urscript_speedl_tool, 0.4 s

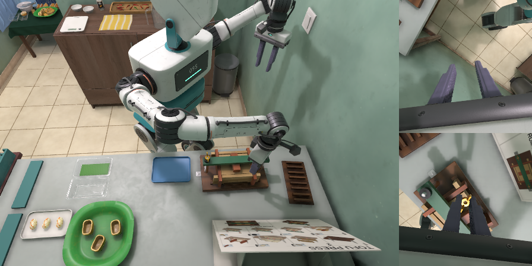R 225 764 400, -2 100 -2, -64 -3 -77, 16. L 286 601 809, 0 100 0, -76 0 65, 41. Base. Camera 1712, 2 80 59, 100 -2 0

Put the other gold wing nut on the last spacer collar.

speedl(in_tool([0.031, -0.178, -0.043, 0.03, 0.00, 0.03]), a=5) # right
rq_move(255) # right
speedl(in_tool([0.000, 0.000, 0.000, 0.00, 0.00, 0.00]), a=5) # left
rq_move(173) # left
set_base([0.000, 0.000, 0.000])
